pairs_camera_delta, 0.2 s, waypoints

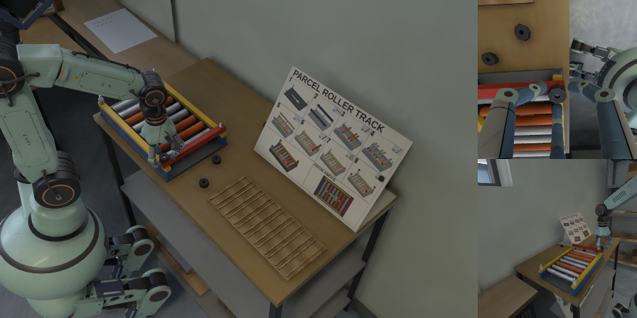R -221 -8 1361, 1 67 75, -99 11 -9, 39, tips 0 -28 147, 24 14 147, -24 14 146. Base. Camera 1108, 0 -66 -75

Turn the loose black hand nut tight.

position x=+0 y=+0 z=+0 rotation rx=+0.0 ry=-0.6 rz=-0.5 grip=-1 thumb thumb_x=+0 thumb_y=+0 thumb_z=+0 index index_x=+0 index_y=-1 index_z=+0 middle middle_x=+0 middle_y=+0 middle_z=+0
